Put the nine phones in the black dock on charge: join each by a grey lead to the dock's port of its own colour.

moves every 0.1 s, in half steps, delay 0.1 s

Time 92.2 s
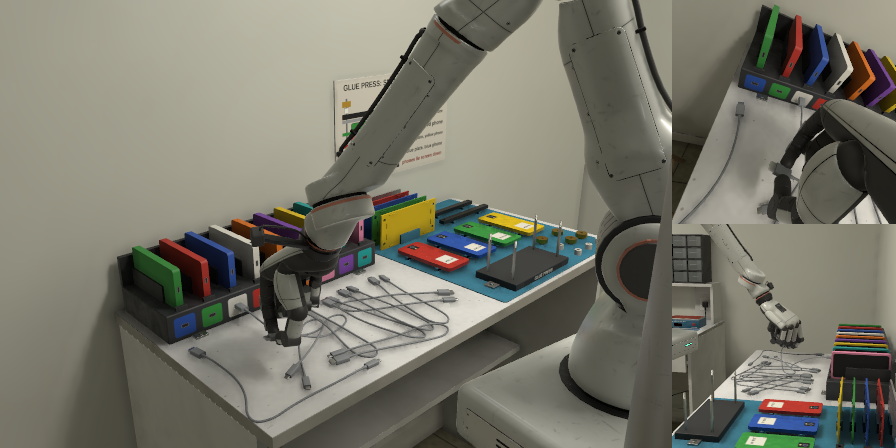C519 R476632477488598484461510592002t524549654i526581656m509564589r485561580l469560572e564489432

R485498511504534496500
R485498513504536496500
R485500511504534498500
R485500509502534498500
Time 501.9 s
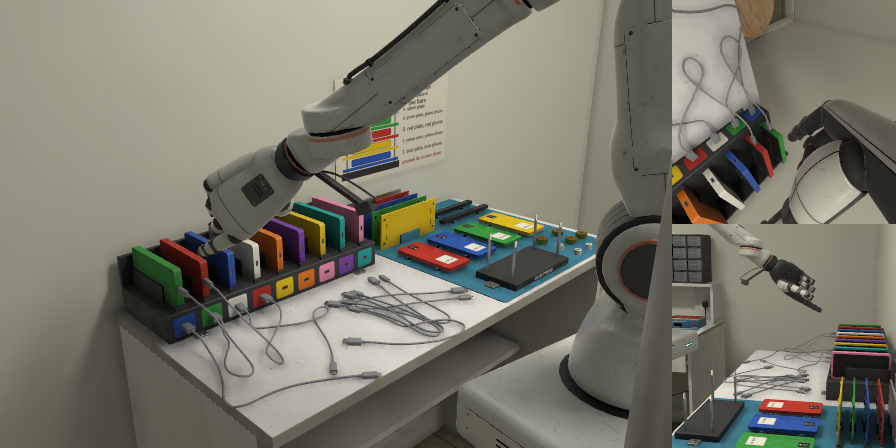C519 R463586497478546586418539458100t521484675i522649676m509562606r486557594l470555584e582484425

R500490502463556533500
R500492500463554533500
R500494500463554533500
R500494502463554533500
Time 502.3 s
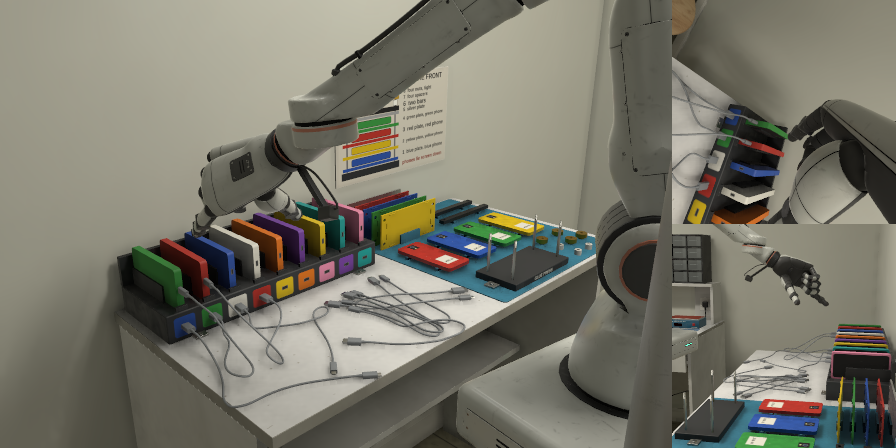C519 R464586497498567574401508490100t521484675i522649676m509562606r486557594l470555584e580484425

R500494500463556535500
R500496500465556535500
R498496500465556533500
R498498498465556533500
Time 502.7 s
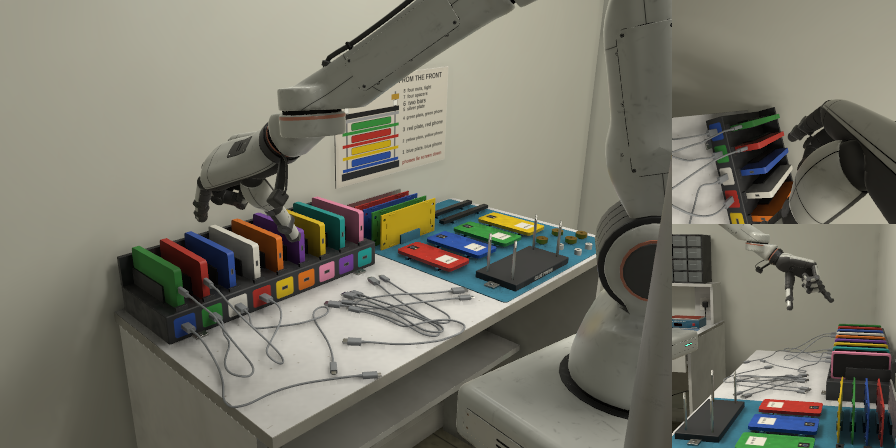C519 R463587496505586551407485533100t521484675i522649676m509562606r486557594l470555584e579484425

R498498498465558533500
R500500498467558531500
R498500500467558531500
R498500498468558529500
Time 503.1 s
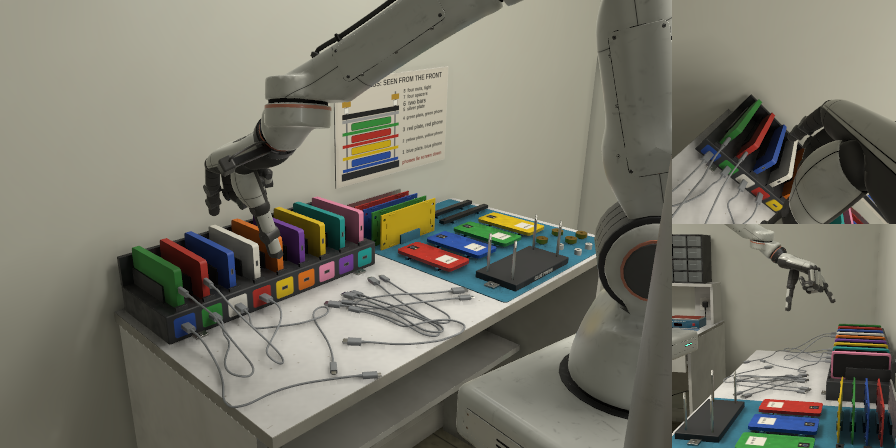C519 R462588494498597525436480574100t521484675i522649676m509562606r486557594l470555584e576485426

R498500498468560529500
R498502498468562527500
R498502498468562527500
R496502498468560526500
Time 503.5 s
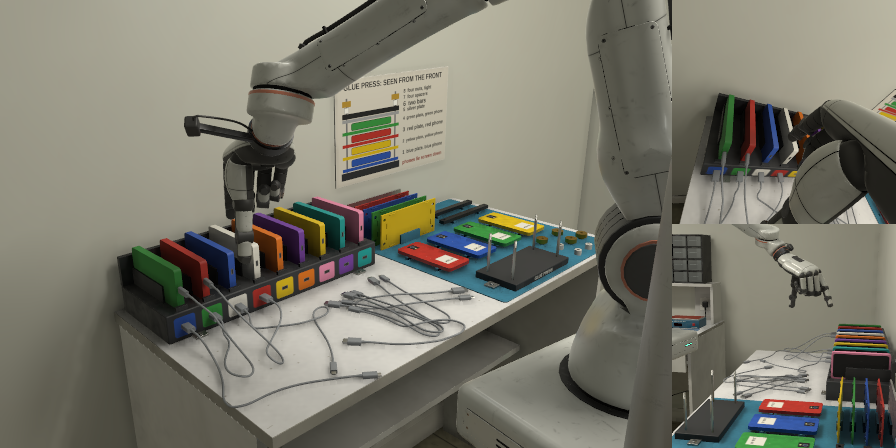C519 R460588492482598504480492598100t521484675i522649676m509562606r486557594l470555584e573486427

R496502496468562524500
R494504496468564522500
R491508493466564517500
R486508495467562515500
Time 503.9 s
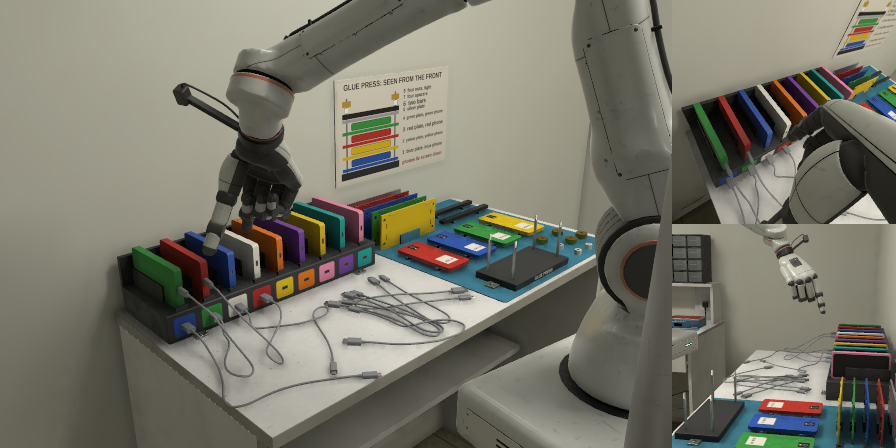C519 R458589491463593494527517595100t521484675i522649676m509562606r486557594l470555584e568487429

R476516498463562509500
R468526501462556501500
R463540509465536489500
R465546517471514482500
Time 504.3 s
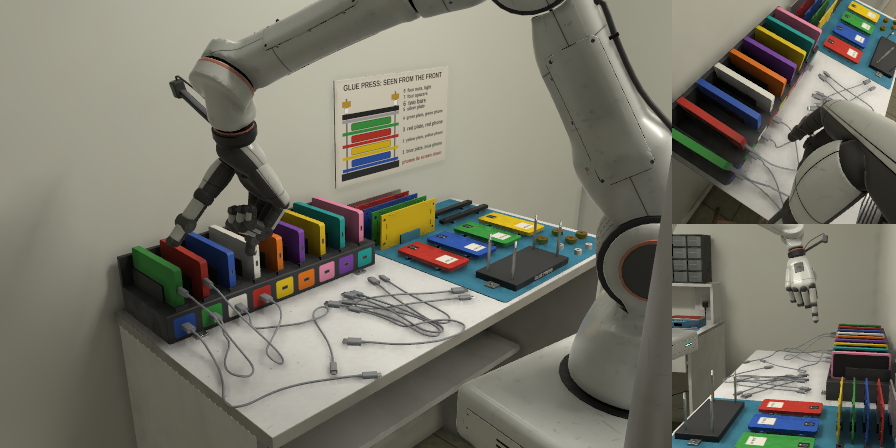C519 R451594490455588488563541566100t521484675i522649676m509562606r486557594l470555584e556492434

R479532514483502487500
hold
hold
hold
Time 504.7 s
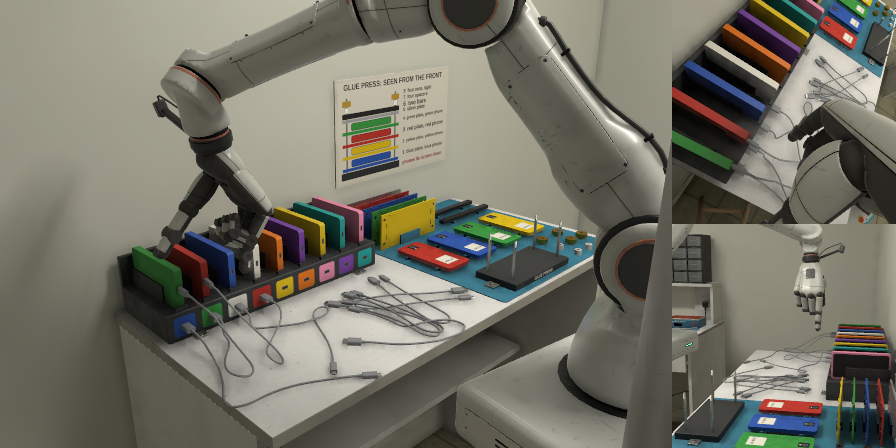C519 R447599492462590480569543559100t521484675i522649676m509562606r486557594l470555584e544501441

hold
hold
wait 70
Ri508500501m499494501r500495502l502497503
Rm499500508r499501510l501502509
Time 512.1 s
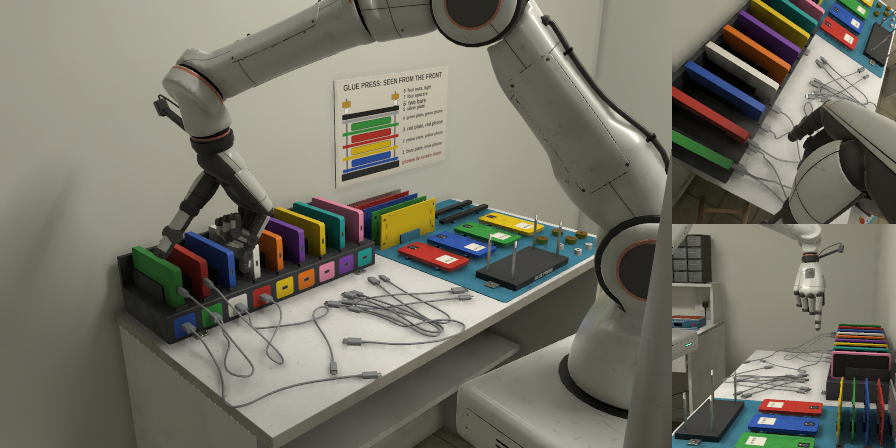C519 R447599492461590480568543559100t521484675i522649676m509562606r486557594l470555585e544501441

Rm499504511r498502511l500501509
Rm500504512r498503511l498501510
Rm500505511r498504511l498502509
Rm500506511r499505511l498503510
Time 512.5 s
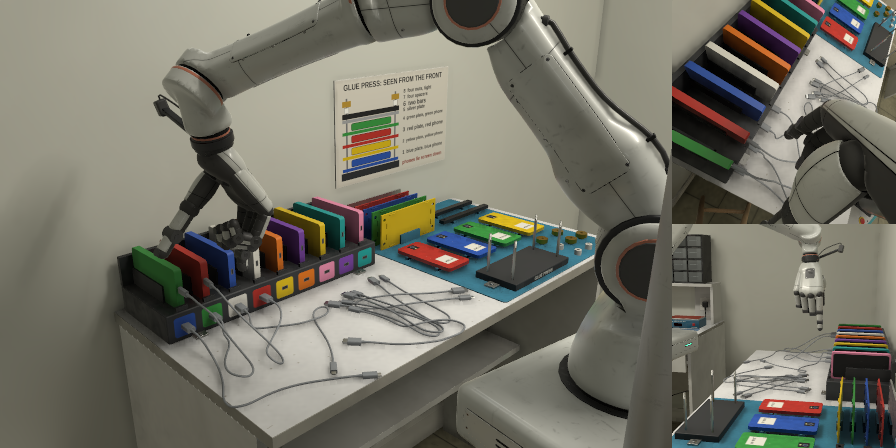C519 R447599492461590480568543559100t521484675i529649677m508563619r484557607l469555597e544501441

Rm499507511r500505511l499504510
Rm499508511r500506511l499505509
Rm500509511r500507511l499506509
Rm500510510r500508511l500507509
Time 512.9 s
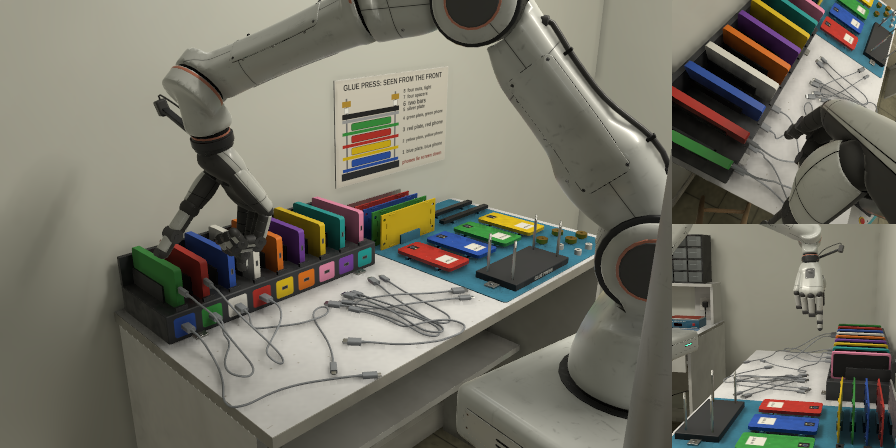C519 R447599492461590480568543559105t521484675i529649677m507572634r483564622l467561610e544501441

Rm500511510r500509510l500508508
Rm500512509r500510510l500509508
Rm500512509r500511509l500509508
Rm500513508r500512509l499510507
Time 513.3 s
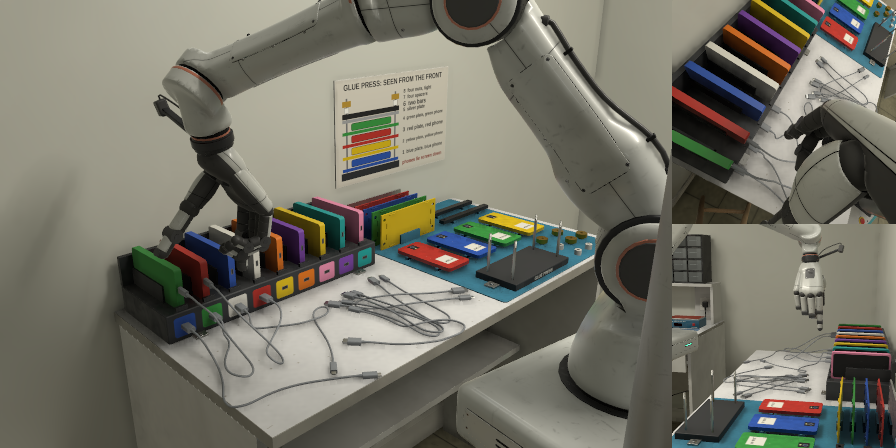C519 R447599492461590480568543559112t521484675i529649677m507587647r484576636l467571621e544501441

Rm500514508r500512508l499510507
Rm499515507r500513508l499511506
Rm499515506r499514507l499512506
Rm500516505r499514506l499512505
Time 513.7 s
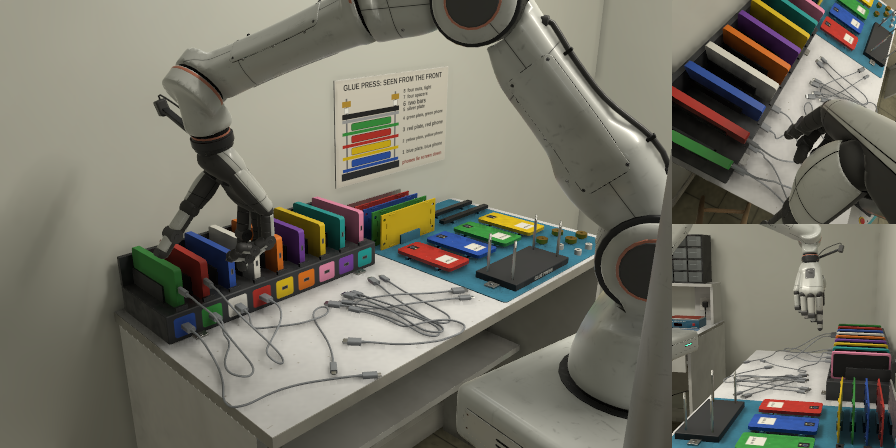C519 R447599492461590480568543559122t521484675i529649677m507605658r484593648l466585630e544501441

Rm500517504r499515505l499513504
Rm500516503r500516504l498513503
Rm500512503r499516503l498514503
Rm500508503r499513503l499510502
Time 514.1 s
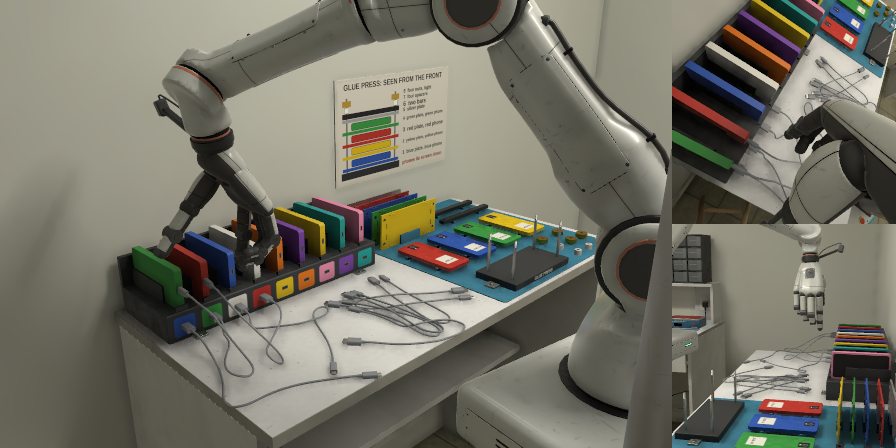C519 R447599492461590480568543559132t521484675i529649677m506627663r483613655l464602636e544501441

Rm500506503r500509503l499507502
Rm500506503r500507503l500505502
R502502500m500505503r500506503l500505502
R498522502500498498500m500505503r500506503l500504502
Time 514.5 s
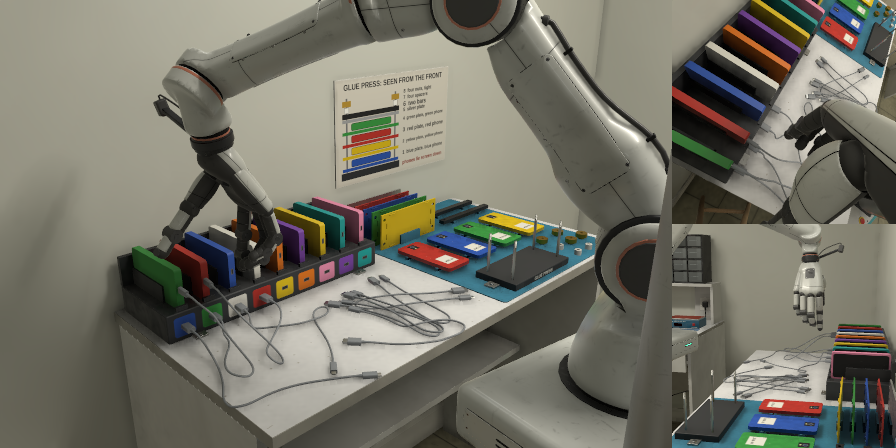C519 R447599492461590480568543559136t521484675i529649677m506636667r482626659l463612639e544501441

R494544502498498498500m500505503r500505503l499504502
R488562499496498498500m500506502r500506503l499504502
R484564497496498498500m500506502r500506502l499505502
R485562493498498498500m500506502r500506502l500505502
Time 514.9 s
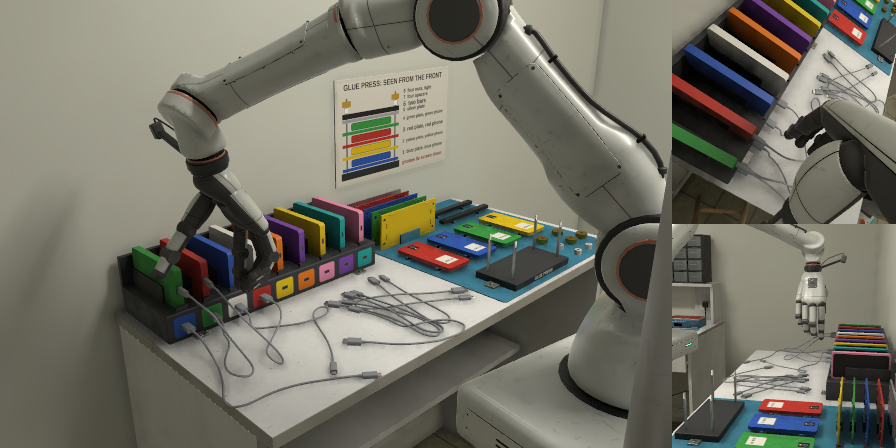C519 R445610492464590477568542560136t521484675i529649677m506643671r482634663l462618642e540505443

R485556491498498500500m500506502r500506502l500505501
R489548491m500506502r499506502l500505501
R493534493500500500500m500506501r499506501l499505501
R496520496m500506501r500506501l499505501
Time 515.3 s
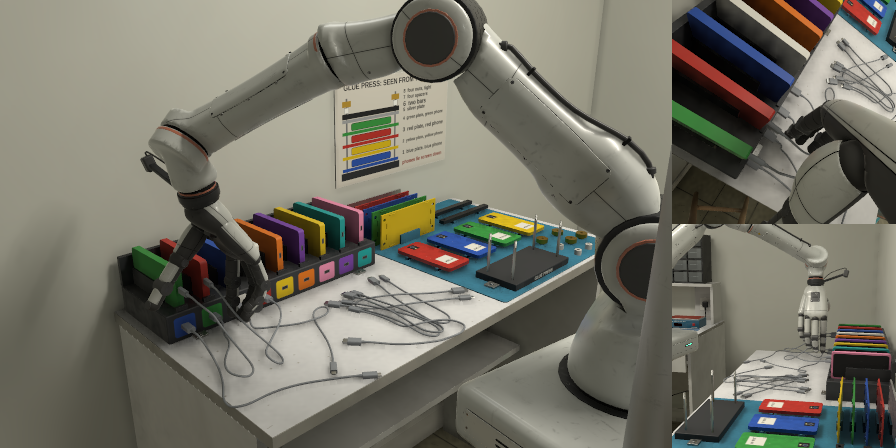C519 R441622490465590476568542560136t521484675i529649677m506651674r481642665l461625643e534511445

R498510498m500506501r500506501l499505501
Rm500506501r500506501l499505500
Rm500506501r500506501l499505500
R504498500m500506500r500506500l499505500
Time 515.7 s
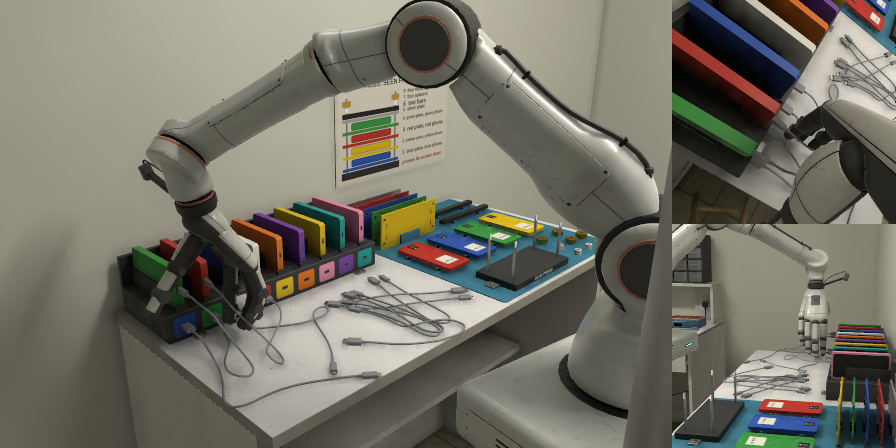C519 R441624489465591476568542560136t521484675i529649677m506660675r481651667l460632644e532513445

Rm500507500r500507500l499505500
Rm500506500r499507500l499505500
R500500498r499506499l499505500
R496500498r499507499l499505499
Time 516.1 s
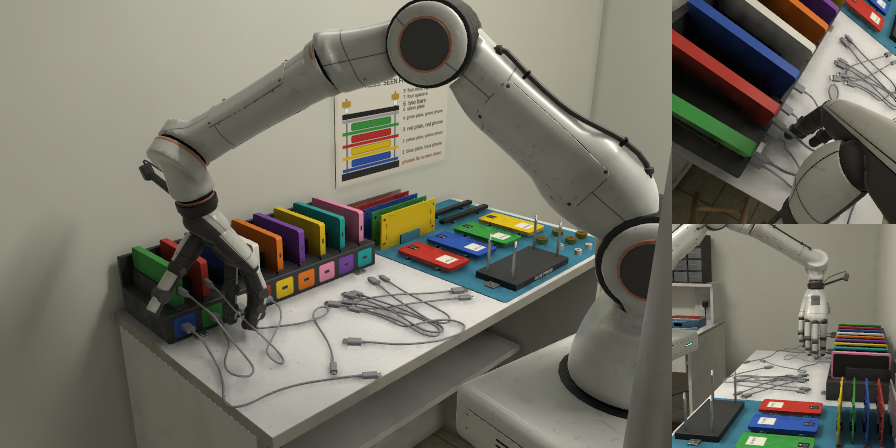C519 R441625490465591476568542560136t521484675i529649677m506668675r481660667l458639644e532512445

R494500500r500507499l499505499
R496500502r500506499l499505499
R500498502r500506498l499505499
R500496504r500506498l499505498
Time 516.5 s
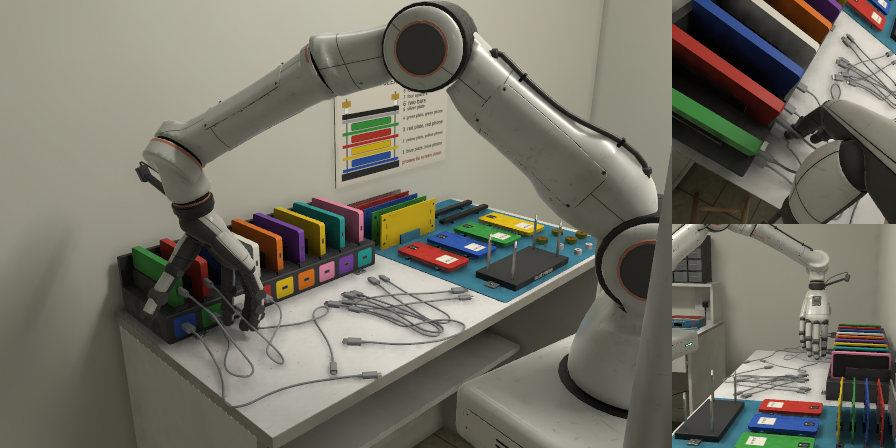C519 R439625490465591476568542560136t521484675i529649677m506669675r480668665l457646643e531514445

R500496504r500505498l499505498
R500498504l499505498
R500498502i501500500l499504499
R500498502l499504498
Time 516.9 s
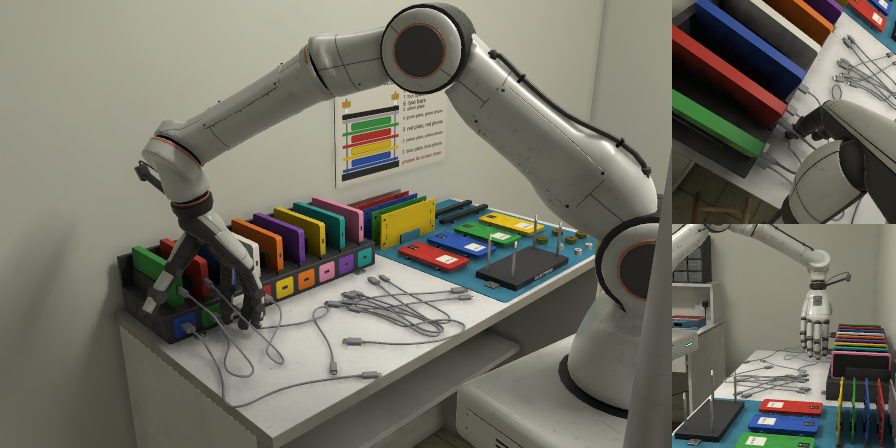C519 R439625490465591476568542560136t521484675i529649677m506669675r480674663l455653641e531514446

R498498504i502500500l499505497
R498498504i503501500l499505497
R498498504i504501500l499504498
R496496506i505502499l499504498
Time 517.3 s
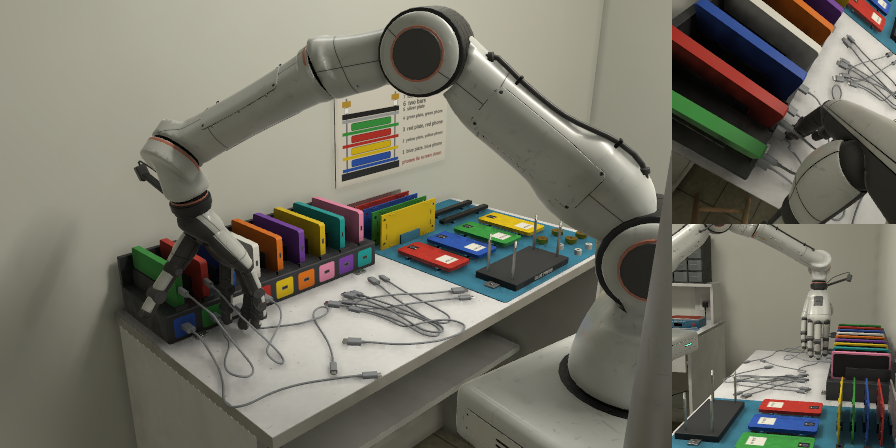C519 R438625491465591476569542559136t521484675i529649677m506669675r480674663l454659637e530515446

Ri505499500l499503498
R498498502i503497501
R498498500i501501500l500501499
Ri499504499
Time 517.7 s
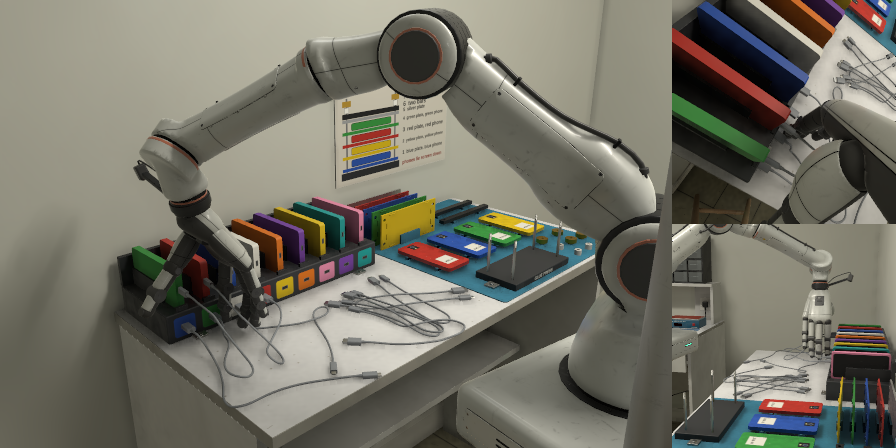C519 R438625492466591476569542559136t521484675i532649677m506669675r480674663l453662635e530516446

Ri497504498
Ri495499500
R504496498i494494502
R512490497500498502500i496491503
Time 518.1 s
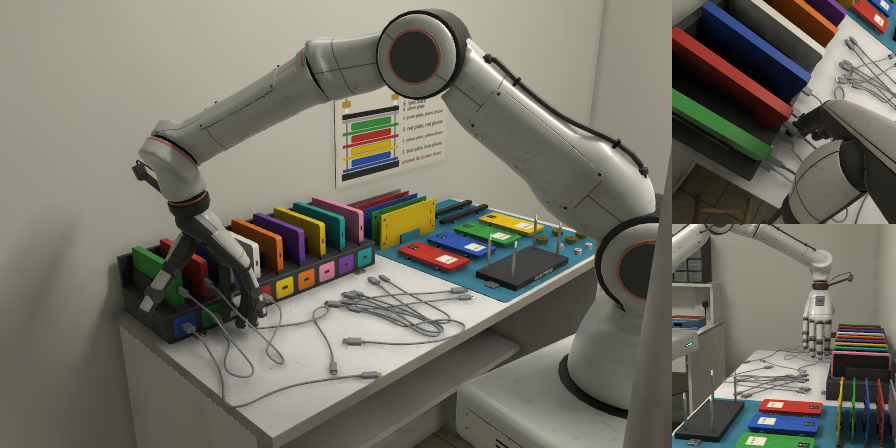C519 R437625492465591476568542560136t521484675i528653675m506669675r480674663l453663635e530516446

R522484496i499491503
R529468494i504490503
R529452494i505499501
R530430498504502502500i503504499
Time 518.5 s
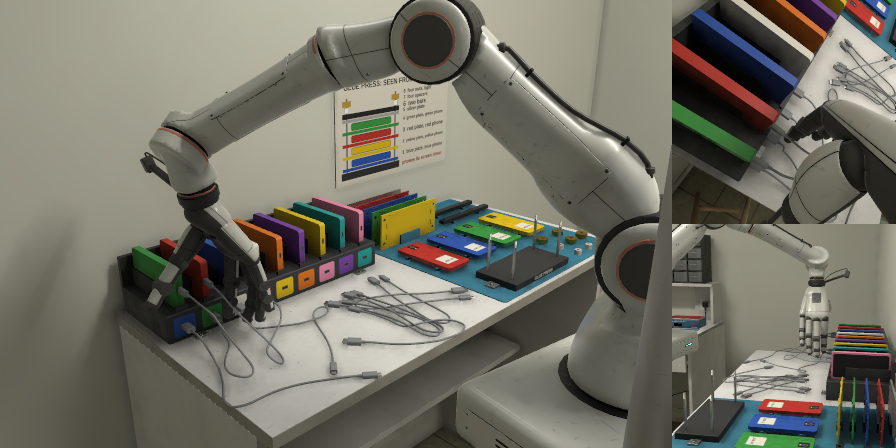C519 R442620491464590476567543560136t521484675i528641679m506669675r480674663l453663635e533511445

R530416504506504504500i501506498
R529416508512504503500i500504499
R527428508514504499500
R516458503510504497500i500501500
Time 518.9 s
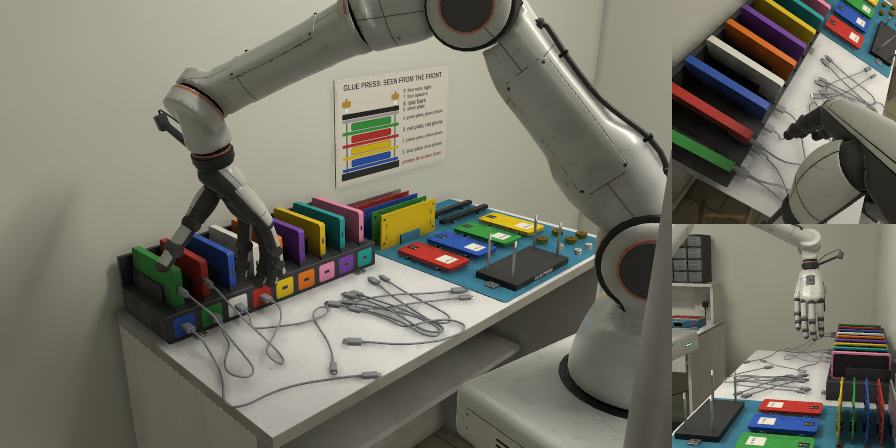C519 R448604493461591483568540561136t521484675i530648677m506669675r480674663l453663635e543502441

R506486502
hold
hold
hold
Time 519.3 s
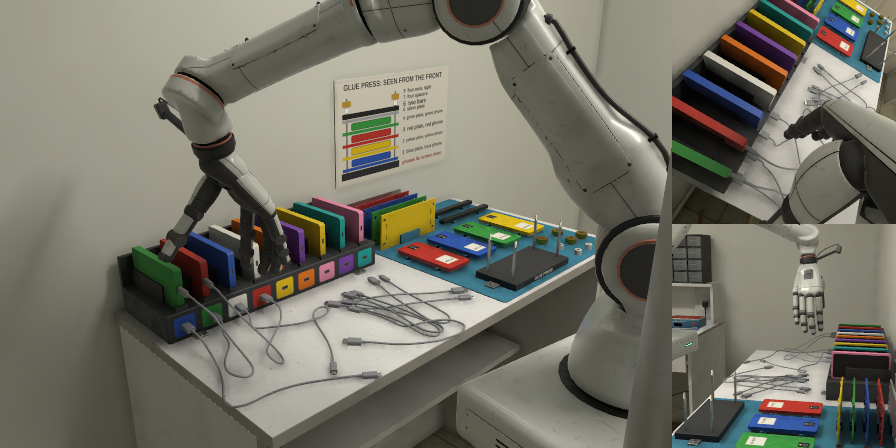C519 R449601493462592486569538562136t521484675i530648677m506669675r480674663l453663635e545500440

hold
Ri499500500m500498500
Ri497500500m499473503r500487506l500498502
Ri494500499m500425489r501437507l503474513
Ri493500499m502407454r504397476l512419508
Rm503430432r506406436l517399466
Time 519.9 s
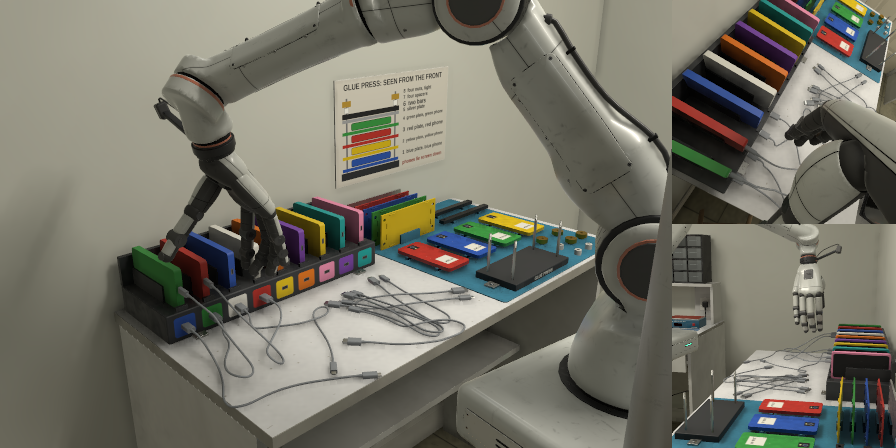C519 R449601493462592486569538562134t521484675i527648677m505632677r480650671l454655641e545500440

Rm503471447r504452433l512430436
Rr502488462l504477448
Rm500499493l500499478
Rr500500497l500501495
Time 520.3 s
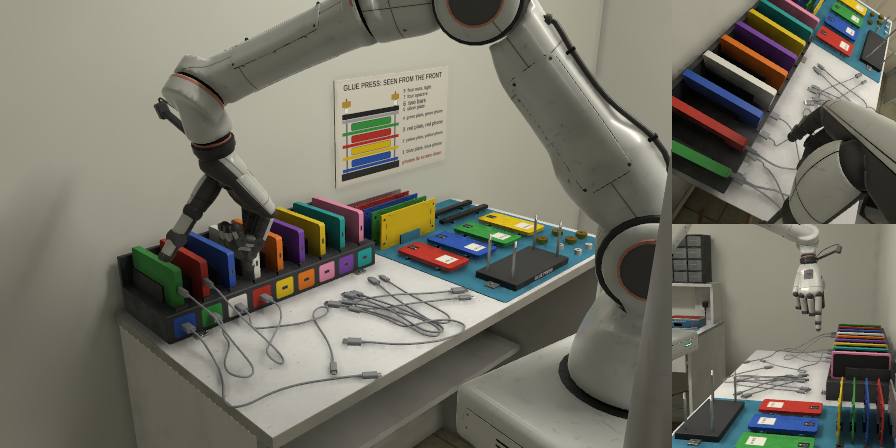C519 R449600493462592486569538562100t521484675i522648676m509562608r486556602l470554591e545500440

Rr500500497l501500497
Rr500500497l501501498
Rr500500497
Rr500500497
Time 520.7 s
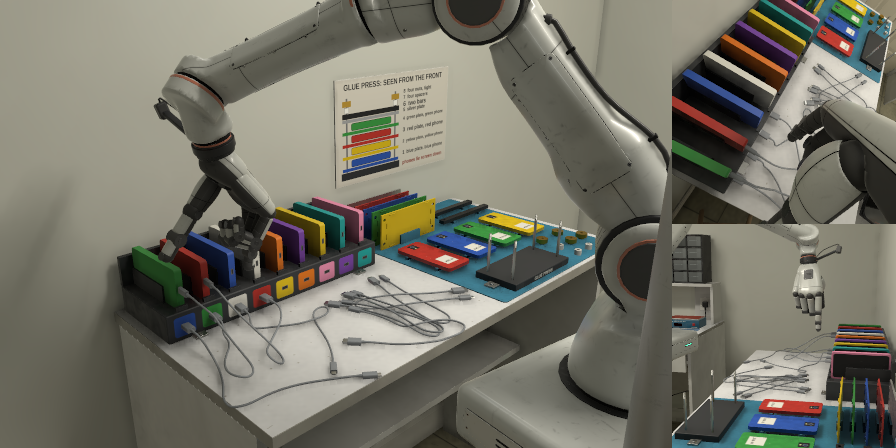C519 R449601493462592486569538562099t521484675i522648676m508562606r486556598l470555585e545500440

hold
Rr500501498
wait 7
Rt500509502i499490502
R504500500t500514502i499484502
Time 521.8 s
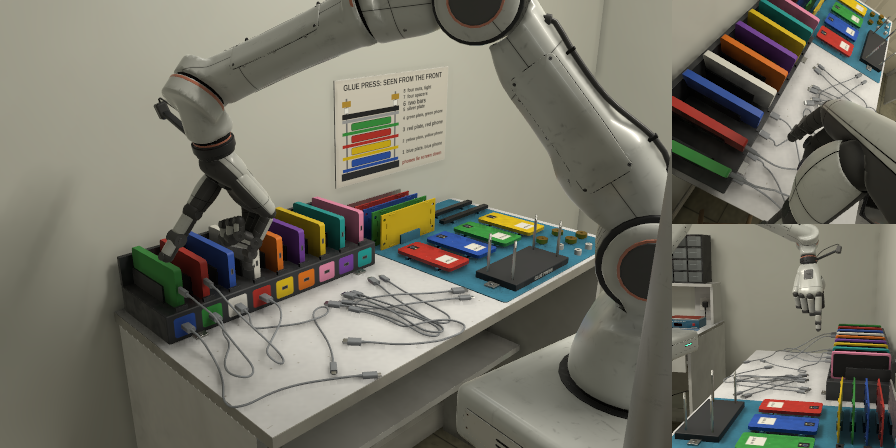C519 R449600493462592486569538562099t521485675i522648676m508562606r486557594l470556584e545500440

Rt500516501i500483501
R504500502t500511500i500488500
R504500502t500509500i500488500
R504502502t500511500i500487500
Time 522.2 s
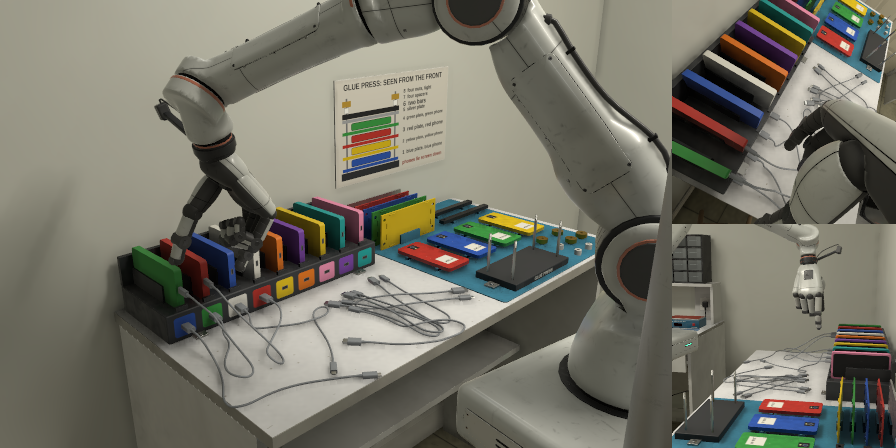C519 R449601494462592486569538562071t521503677i521627678m508562606r486557594l470556584e545500440

R504502502t500511500i500488500
R504500502502500500500t500510500i500488500
R506500502t500509500i500488500
R506500502t500509500i500488500
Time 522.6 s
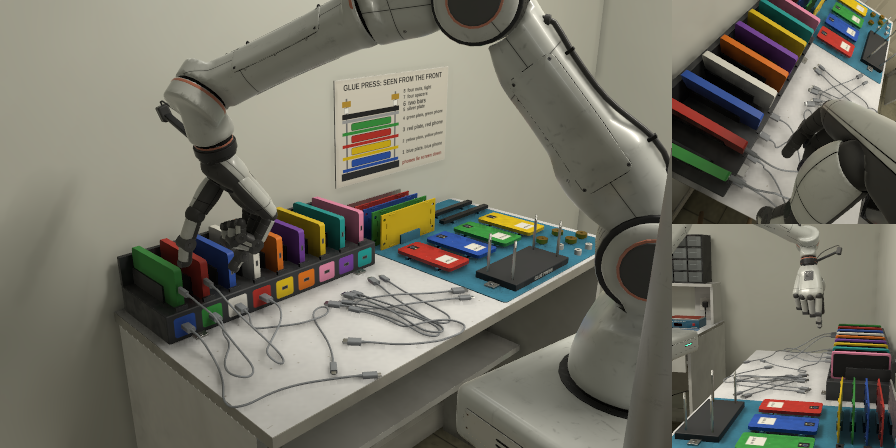C519 R449602494463592487569537562049t521516677i521611678m508562606r486557594l470556584e545500440

R506502502t500510500i500488500
R504502502t500510500i500488500
R504502502t500511500i500488500
R504502502502500500500t500512500i500495500
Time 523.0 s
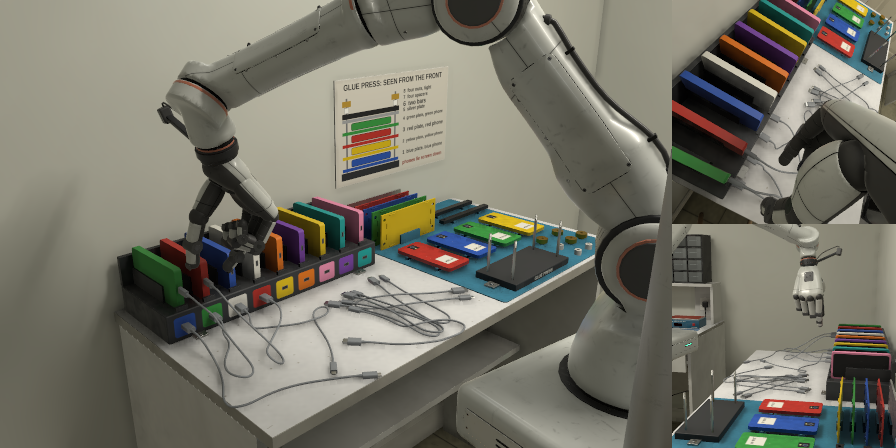C519 R450603495462592487569537562030t521528677i522596678m509562606r486557594l470556584e545500440

R506502502t500512500i500495500
R506502502t500501499
R504502504t501510497i502485496m500500498r500501497l500500499
R504502504t500503500i500499500m500501500r500500499l500499500
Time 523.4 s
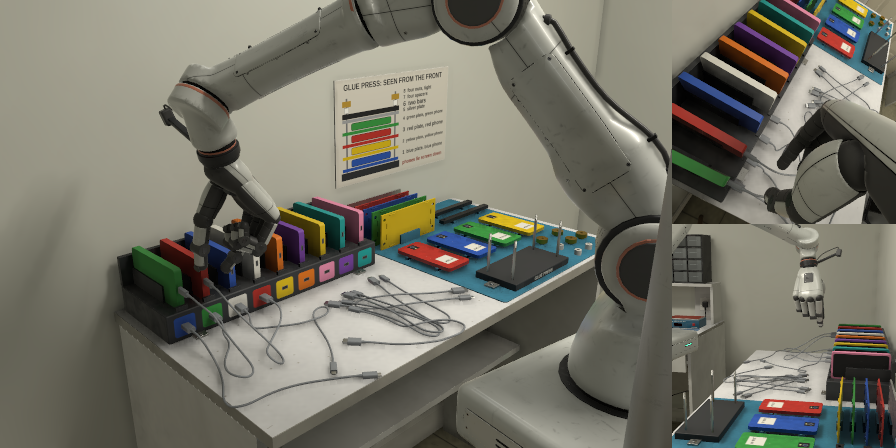C519 R450604496463592488569537562016t521538676i522589678m509562606r486557594l470556584e545500441

R504502502502500500500
R506502502t499500501m500500501r500500501l500500501
R506502502t501509498i501492498m500499499r500501499l500500499
R506502504t500502500i499501500m500499500r500500501l500500501
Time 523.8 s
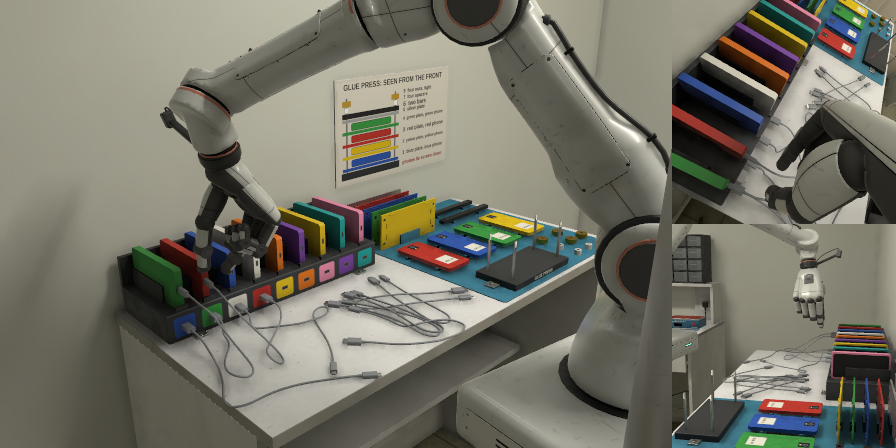C519 R450605497463592488569536563011t521543677i522588678m509562606r486557594l470555584e545501441

R504504504
R504504502502502498500r500500501l500500501
R504502502
R506502502
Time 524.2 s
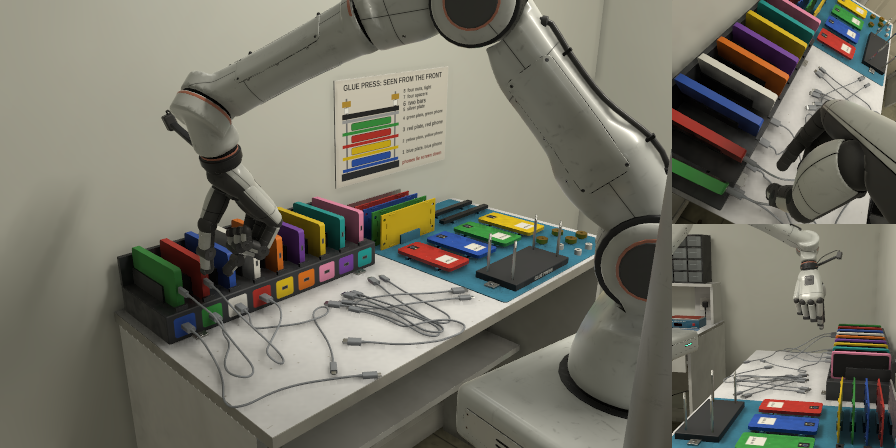C519 R451606498463592489570535562009t522544677i522588678m509562606r486557594l469555585e544501441

R506504504i500501500
R506504504
R506502504
R506502504502500500500i500501500m499500500
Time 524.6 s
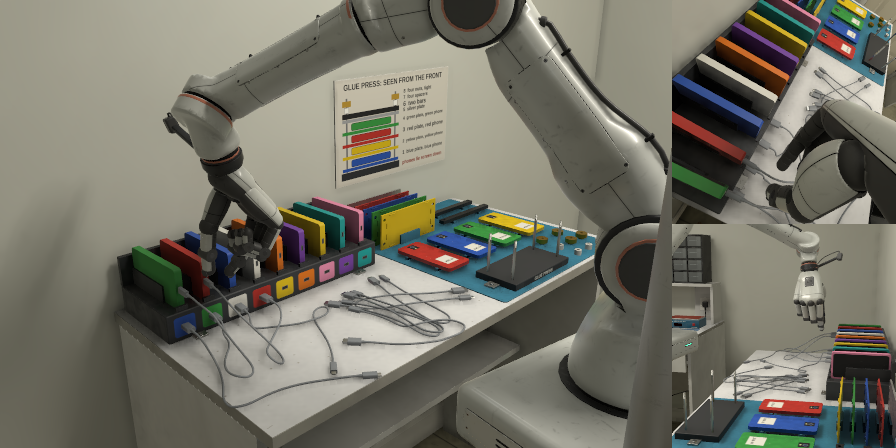C519 R451607499463592489570535562010t522544677i522588678m509562606r486557594l469555585e544501442

R506504504
R504504502
R504502502i500501500
hold
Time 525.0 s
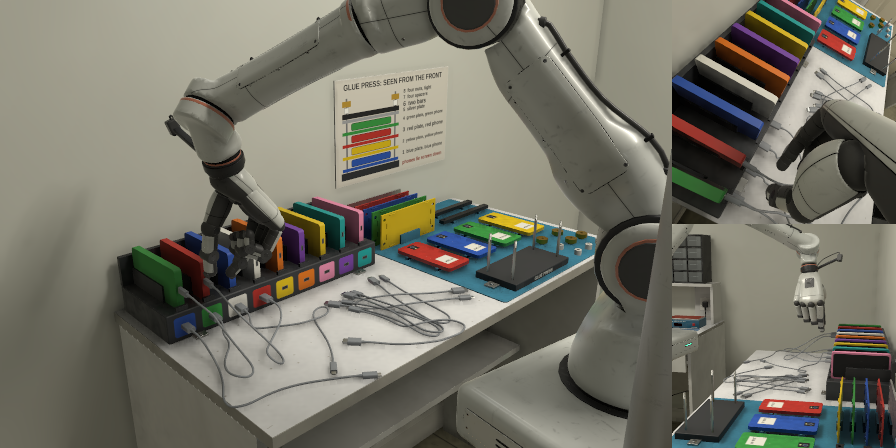C519 R452608500463593490570534563010t522544677i522588678m508562606r486557594l469555585e544501442

hold
hold
R502526500i501501500m499500499
R500556500502502500500
R500572500
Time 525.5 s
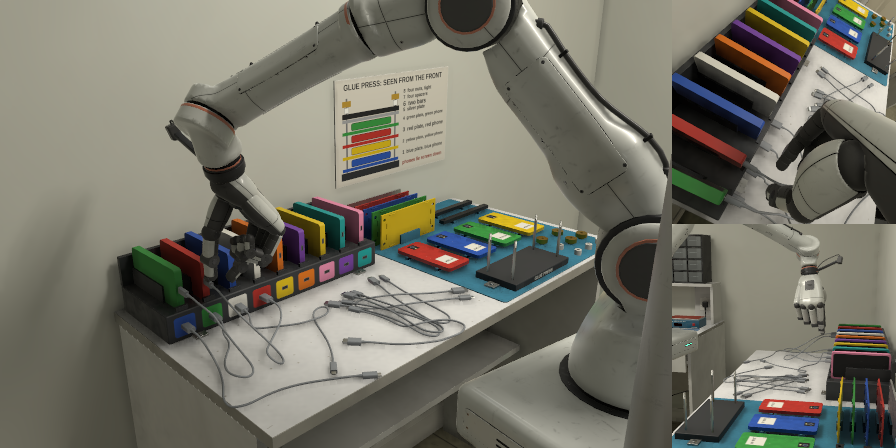C519 R452612500464593490570534562010t522544677i524588678m507562606r486557594l469555585e543502442

R500566500m499500500
R500560502
R500556500i501501501
R502544500
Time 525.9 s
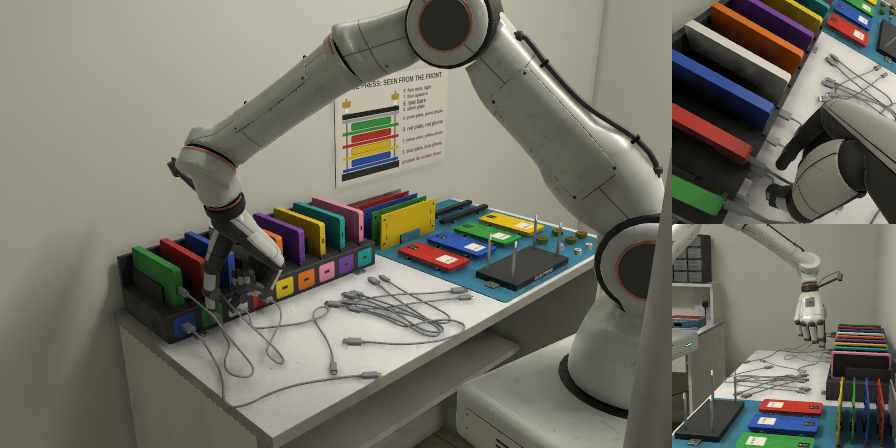C519 R451627500463593491571534562010t522544677i524588678m507562606r486557594l469555585e538507444

R502532500i501501500
R502516500i499500500
R502508500
Ri500501500
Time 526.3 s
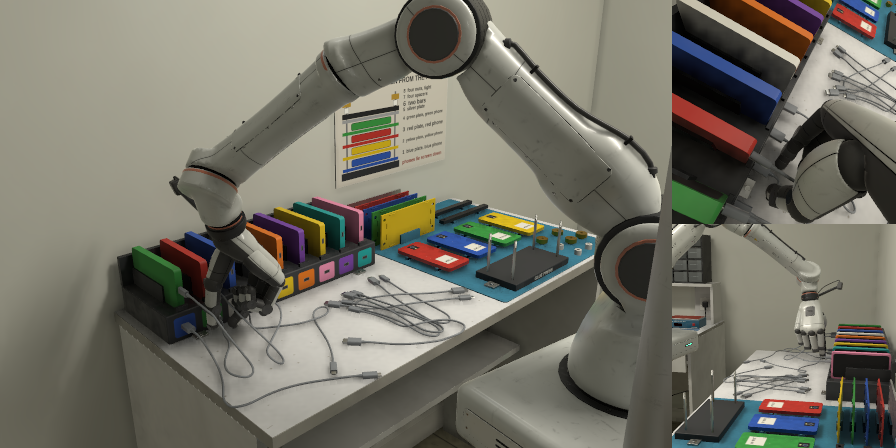C519 R451633500463593491571534562010t522544677i525589678m506562606r486557594l469555585e535510446

Rm499499500
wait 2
R500498500t500503500i500499500
Rt500505500i501497500
R500498500t500505500i501497500m499500499
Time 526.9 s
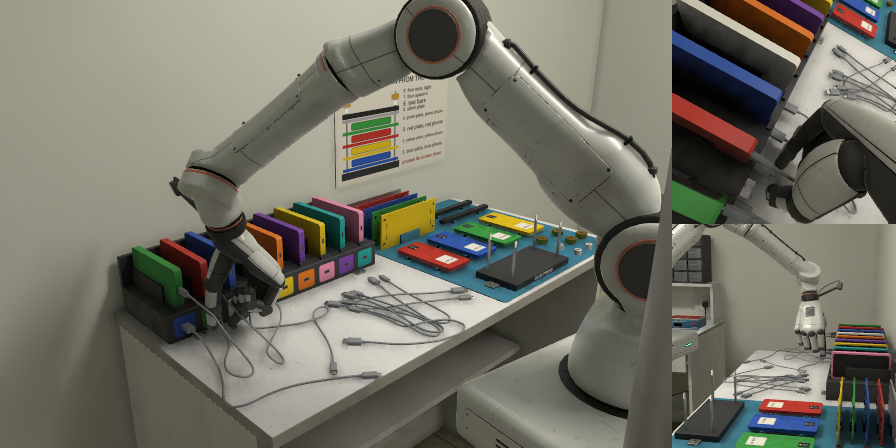C519 R451634501463593491571534562009t522545677i526588678m506562606r486557594l469555585e535510446

Rt500505500i501497500m499500500
R502498500t500505500i500497500
R502498502t500504500i499497500
Ri498497500m501500500
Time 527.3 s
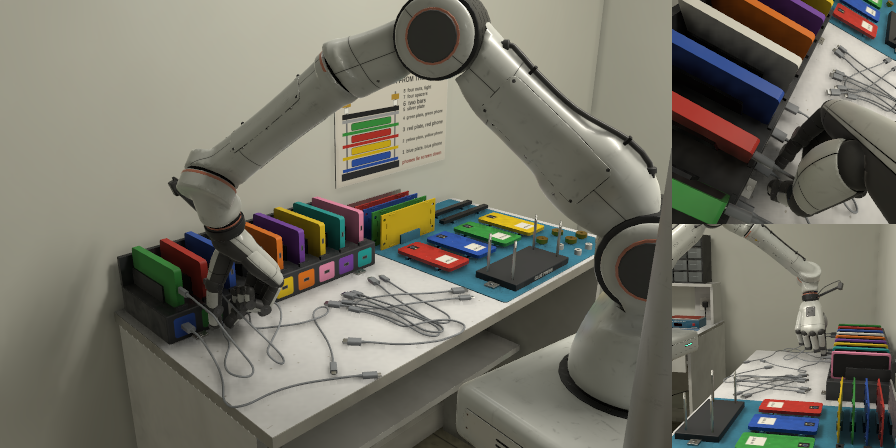C519 R450634501463593491571534562000t522551677i527584678m505561606r486557594l469555585e535510446

R502498502i498496500m502500500
Rt500503499i498499499
Rt501512496i500491496m501500497r500500497l501501497
Rt500502499i499499499m501500500r500500499l501500500
